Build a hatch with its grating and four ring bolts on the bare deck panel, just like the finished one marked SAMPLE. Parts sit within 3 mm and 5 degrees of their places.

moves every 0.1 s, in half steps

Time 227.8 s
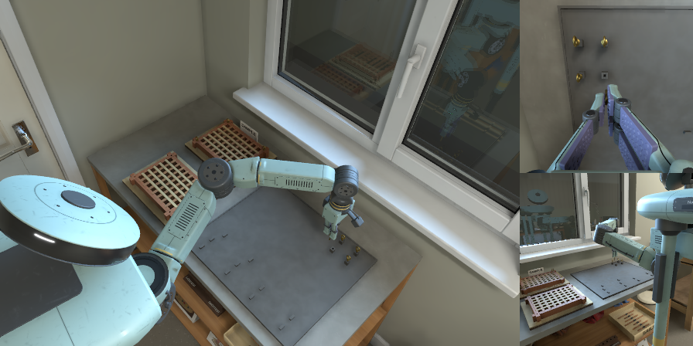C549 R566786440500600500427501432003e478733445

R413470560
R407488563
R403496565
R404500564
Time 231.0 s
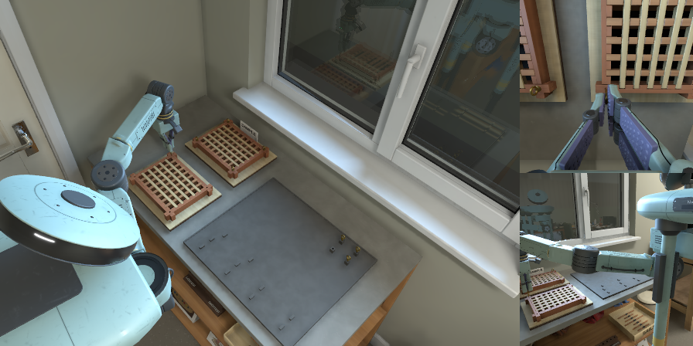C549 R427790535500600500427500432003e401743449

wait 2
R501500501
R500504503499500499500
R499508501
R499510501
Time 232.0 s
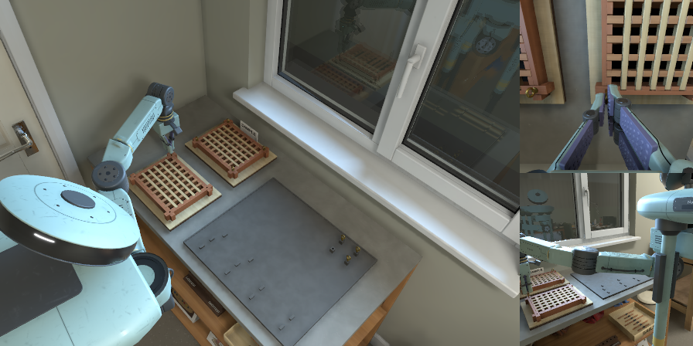C549 R427793535500600499427500432003e401744450

R500510500
R500510500
R500508500
R500508500
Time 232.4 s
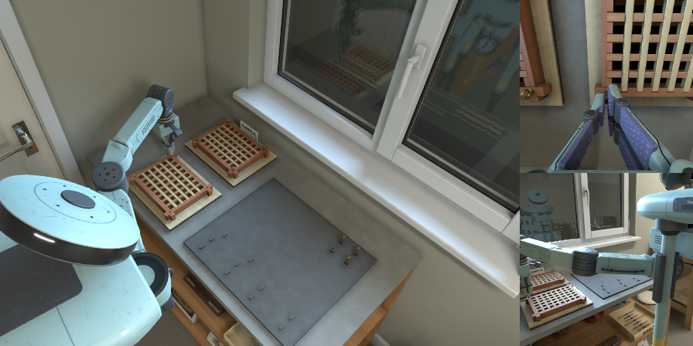C549 R427794535501600499427500432003e400745450

R500508500
R500510500
R501512501
R500510500
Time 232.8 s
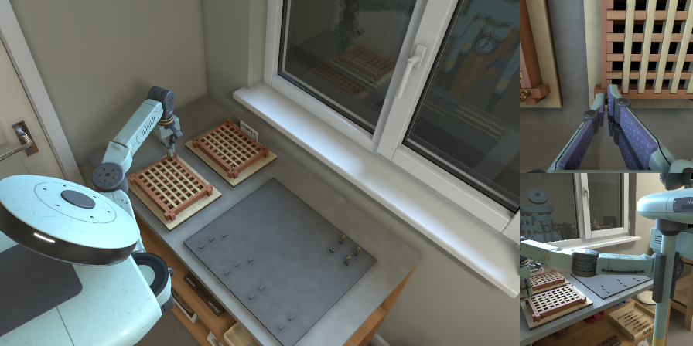C549 R427796535500600499427500432003e400746450

R500508500
R500508500
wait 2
R500500500
hold
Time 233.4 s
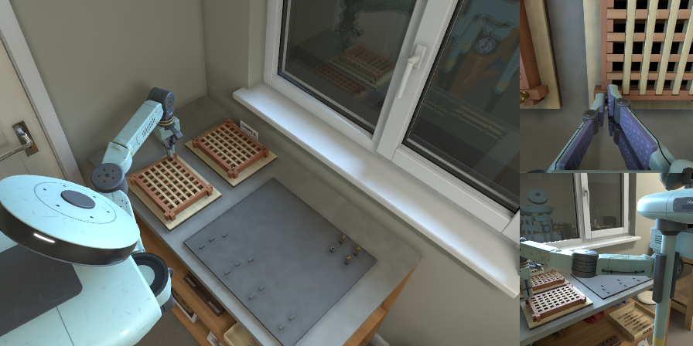C549 R427798535500600499427500432003e400746450

hold
hold
R500500500500500500510
R500500500500500500508
hold
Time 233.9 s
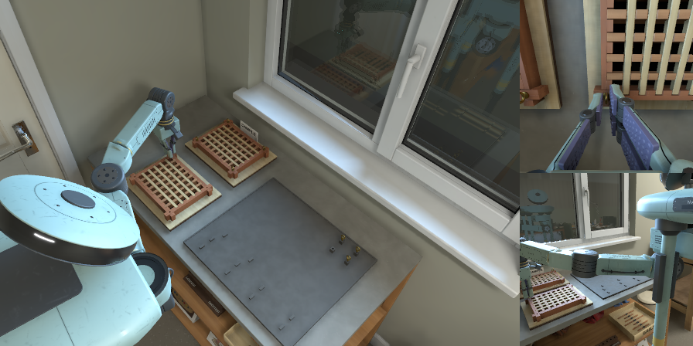C549 R427798535501600499427500432013e400746450

hold
R500496500
R500482500
R510468495
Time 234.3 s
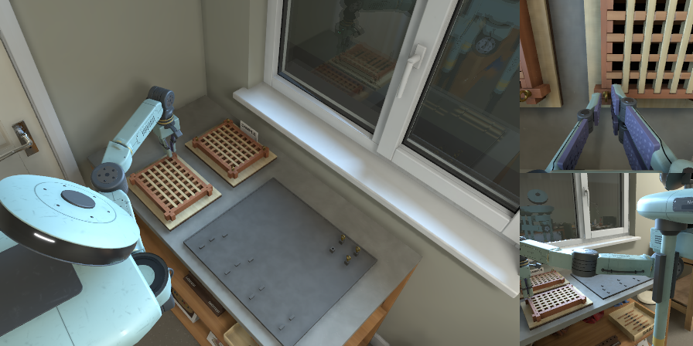C549 R427795535501600499427500431014e400746450

R535460481
R563462463500500500506
R582474451
R588488448499498499500
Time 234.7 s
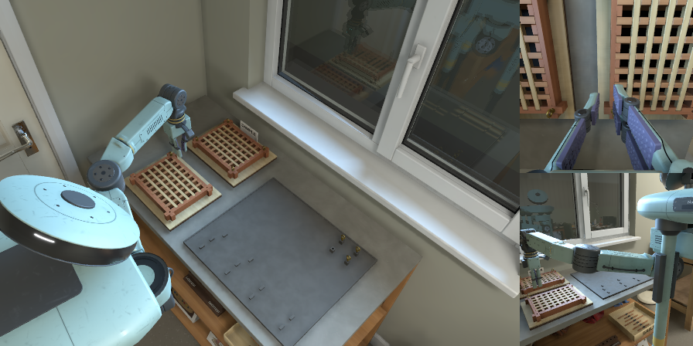C549 R438789528500600500427500431020e399741448

R595496446499498499500
R597498443
R596500445500498500500
R593500445499496499500
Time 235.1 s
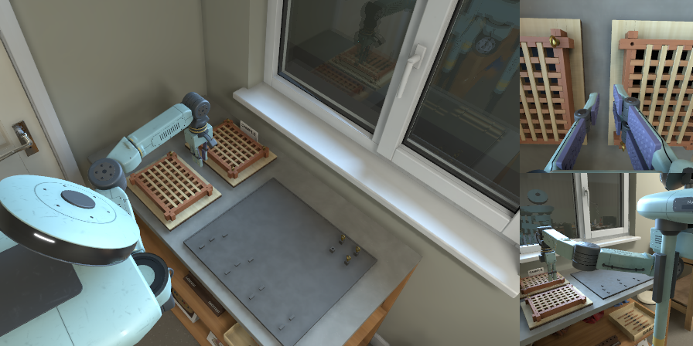C549 R461788515500600500429500430020e400740448

R596500445
R595500446499498499500
R596500445500498500500
R596500442500498500500
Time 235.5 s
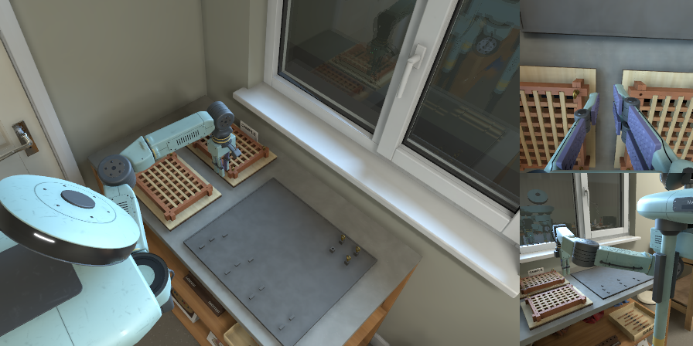C549 R478788505500600500430500429020e407738451

R595500444
R595500444499498499500
R596500445499496499500
R596500445
